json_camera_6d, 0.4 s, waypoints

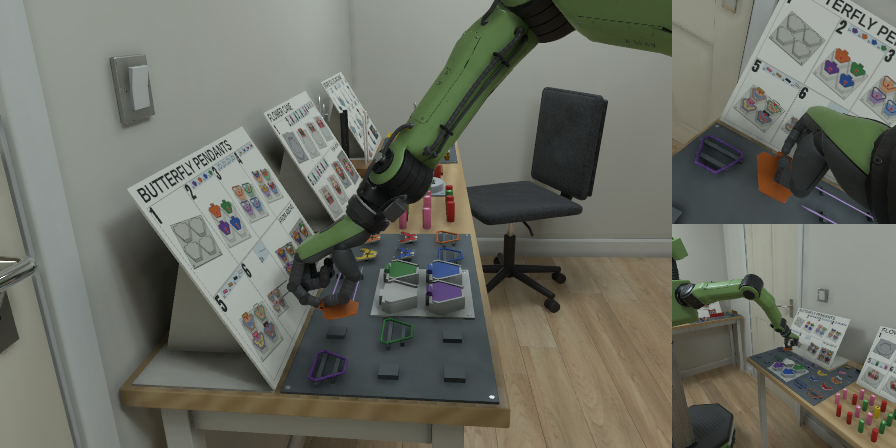R -21 120 813, -2 98 20, -99 -5 13, 0, tips 18 35 106, 19 54 108, 7 44 64, -10 42 57. Base. Camera 421, -6 -94 -32
{"arm": {"position": [-0.021, 0.120, 0.813], "rotation": [-0.141, 0.193, -0.971, -0.990, -0.050, 0.134], "gripper": 0.000, "thumb": [0.018, 0.035, 0.106], "index": [0.019, 0.054, 0.108], "middle": [0.007, 0.044, 0.064], "ring": [-0.010, 0.042, 0.057]}, "base": [0.000, 0.000, 0.000]}

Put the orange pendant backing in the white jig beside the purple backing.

{"arm": {"position": [-0.023, 0.079, 0.798], "rotation": [-0.143, 0.197, -0.970, -0.990, -0.046, 0.137], "gripper": 0.000, "thumb": [0.018, 0.040, 0.104], "index": [0.020, 0.050, 0.106], "middle": [0.007, 0.045, 0.063], "ring": [-0.010, 0.043, 0.056]}, "base": [0.000, 0.000, -0.001]}
